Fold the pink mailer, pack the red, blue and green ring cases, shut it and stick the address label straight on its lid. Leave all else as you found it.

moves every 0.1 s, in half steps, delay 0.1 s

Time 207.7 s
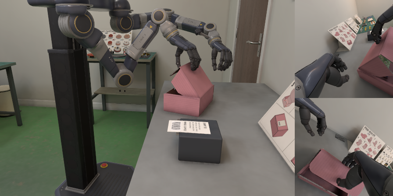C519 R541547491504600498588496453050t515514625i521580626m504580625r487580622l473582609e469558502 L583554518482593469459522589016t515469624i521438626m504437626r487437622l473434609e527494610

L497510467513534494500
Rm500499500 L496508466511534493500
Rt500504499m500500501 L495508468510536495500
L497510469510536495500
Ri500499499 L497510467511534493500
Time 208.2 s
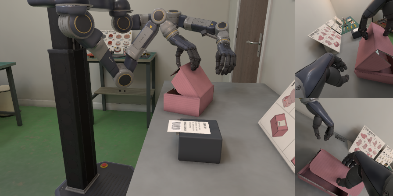C519 R541547491504600498588496453050t515515625i521580626m504580626r487580622l473582609e469558503 L582557510479597486492513599016t515469624i521438626m504437626r487437622l473434609e535497594

L495510468511534493500
Rm500500499 L494512466511534493500
L492520459511534493500
Rm500499499 L484530451510532495500
Rt501504500i499498500m500499500 L472548438508520497500
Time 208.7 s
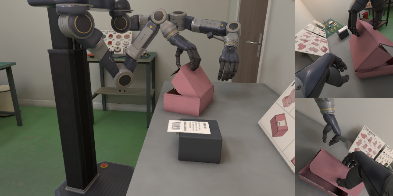C519 R541547491504600498588496453050t515514624i521580625m504580625r487580622l473582609e469558503 L581561501482598502525503597016t515469624i521438626m504437626r487437622l473434609e540499572

L466558436
L478536462503502499500
L492508488500500500500
hold
Ri500499501
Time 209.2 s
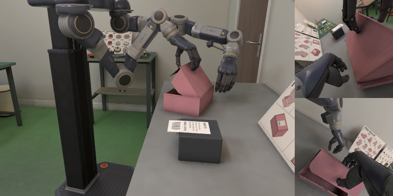C519 R541547491504600498588496453050t515514624i520579625m504580625r487580622l473582609e469558503 L576570491483598506531500595016t515469624i521438626m504437626r487437622l473434609e539505560

Ri501499501
hold
Rt501503500
L496498499
Ri500499499
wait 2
L482508485
Rt500504499 L467518468500502500500
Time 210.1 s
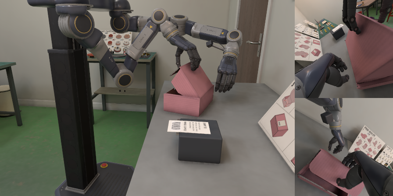C519 R541547491504600498588496453050t515514625i521579625m504580625r487580622l473582609e469558503 L576570490483598506531500595016t515469624i521438626m504437626r487437622l473434609e540505560

L464520465
L468518473
L471514485
R498502499499500497500t500505500i500498500r500496500l500496500 L478508496
R493508502494500487500t500508500i500496500m500498500r500495500l500494500 L487504500
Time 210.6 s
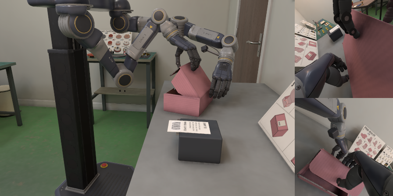C519 R541547491504600498588496453051t515514624i521580625m504580625r487580622l473582609e469558503 L568575483483598506532500595016t515469624i521438626m504437626r487437622l473434609e539506560

R488516504488502476500
R485520505483502470500 L496500500
R485522505483502470500
R488522504483500470500 Lt501501500
R488522504483500470500m500499500r500498500 Lt502501500
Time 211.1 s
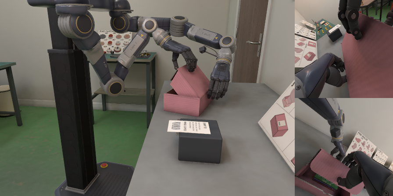C519 R539550492524596487584473454045t515518624i521577625m504578625r487576622l473576609e456568495 L567576483483598506532500595016t514468624i521438626m504437626r487437622l473434609e540506561

R488524504485502471500t501503500
R488526504485502471500
R485534507485500473500r500498500
R481540510486500475500t500502500r500499500
R487528506493500485500t500505500i500496500m500497500l500498500
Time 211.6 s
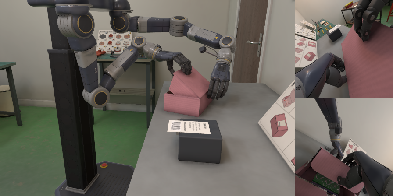C519 R537556493548584473573445460042t515520624i521576625m504577625r487574622l473576609e441575480 L567576483483598506532500595016t514469624i521438626m504437626r487437622l473434609e540506561

R495512502498498495500t500506499r500499500l500497500 Lt502501501
R498504499l500497500 Li501499500
Lt503500500
R498504499501500503500
R492518503507502511500
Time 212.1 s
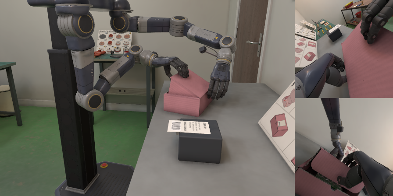C519 R535559494554579471569439462041t515520624i521576625m504576625r487574622l473573609e437576475 L567576483483598506532500595016t515469625i521438625m504437626r487437622l473434609e540506561

R487532506512502519500 Li500499500
R485530505509500521500r500498500
R487522501509500516500t501504500i500498500r500499500 Lt502501500
R487514500508500514500t500501500i500499500m500499500r500501500 Li499500500
R485510501507500511500t500498500i500501500m499500500l500501500
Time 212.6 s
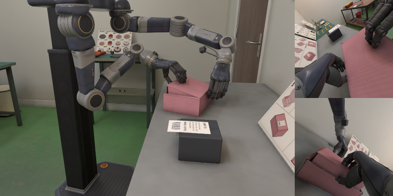C519 R532565495543587476576450458039t515522624i521575625m504577625r487573622l473573609e438576477 L567576483483598506532500595016t516469624i521437625m504437626r487437622l473434609e540506561

R485512501508500514500t500496500i500503500m500501500r500503500l500502500 Li500501500
R487516501509500516500t500498500i500501500m500499500r500501500l500501500 Lt500500501
R489522502509500516500t500498500i500501500m500499500r500501500l500501500 Lt499500500
R490526503508500514500t500497500i500502500m500500499r500503500l500503500
R495518502
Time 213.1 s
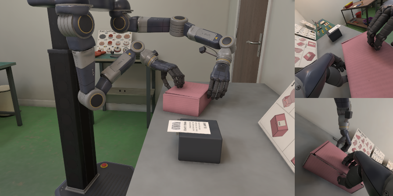C519 R529570496530594483582465455044t515520624i521577625m504580626r487575622l473574609e439576478 L567576483483598506532500595017t516469625i521438625m504437626r487437622l473434609e540506561

Rm500499500 Lt499500500
R500510500500500504500t500499500
Rm500497500
Rm500496500
R497504497 L501494498
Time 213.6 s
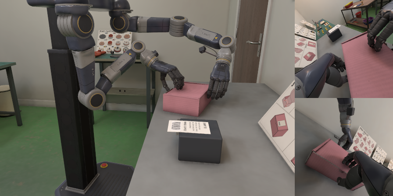C519 R528571496528595485583468454049t515517624i521579625m504583625r487578622l473577609e439576478 L567576483483598506532500595017t515469624i521438625m504437626r487437622l473434609e540506561

R490470492501500503500m501496500 L510476495
R479436481500500500500t500498500i500499500m500495500r500501500l499504500 L518452496
R473438453497496490500m500498500 L518434515
R470466420495492485500t500500501m499500500r501500500l500502500 L515428540t500499500m500501500r500501500l500502500
R470486403495490485500i500499500m500499500 L512430554500498496500t500495499i500502499m500502499
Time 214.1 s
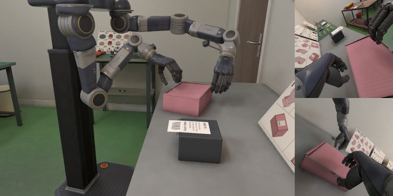C519 R525562491530594485583466456048t515515624i521579625m504578625r487579622l472580609e440576478 L570567484483598506532500595017t515469624i521438625m504437626r487437622l473434609e540502560

R471490401495490485500m501500500r500499500l500499500 L504438557497496490500t500497500i500503500m500504500r500503500l500502500
R471492401494492483500t500505499i500497500m500498500 L492460555497492484500t500496500i500504500m500505500r500505500l499504500
R470492403494492483500t500501500i499500500m500500501r500498500l500498500e392468406 L481484551495490479500t500497500m500505500r500505500e483456590
R470492403494490483500t500505499i500498500m500499500e386452412 L472498545493488478500t500496500i500504500m500505500r500505500l500504500
R472492404494490483500t500499500i500499500r500498500e381436430 L469502542493488478500t500496500i500504500m500505500r500505500l500505500
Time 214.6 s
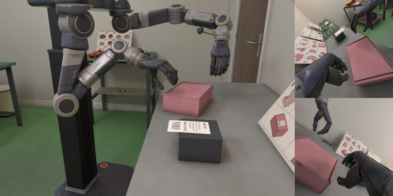C519 R517559464545588483581452465043t515519624i521577625m504577625r487578622l473580609e415573454 L571554499495600503527499596007t515464624i521442625m504443625r487442622l472439609e538489582

R471492401494492483500t500504499i500497499m500498499l500499500e380424449 L470504540496488477500t500496500i500504500m500505500r500505500l500505500
R472492404494492483500t500499500i500499500m500499500r500499500l500499500e389412460 L471504536495488479500t500496500i500505500r500504500l500505500e470478562
R472492404494490483500t500503500i500498500m500499500l500499500e405408468 L481502523496494488500t500496500i500505500l500504500e481494538
R472494404496490483500t500499500m500498500r500499500l500498500e422410475 Lt500498499i500501499m500502499
R473494402494492483500t500503500m500499500r500499500e439416479 L500500500500500500500t500492497i499504498m500502499
